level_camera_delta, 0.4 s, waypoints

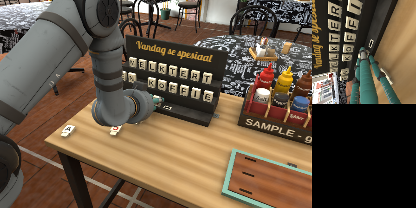R -1 462 659, 35 48 81, 66 48 -57, 35. Base. Camera 511, 0 58 81, 100 -1 0

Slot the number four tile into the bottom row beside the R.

R500500498497500501515
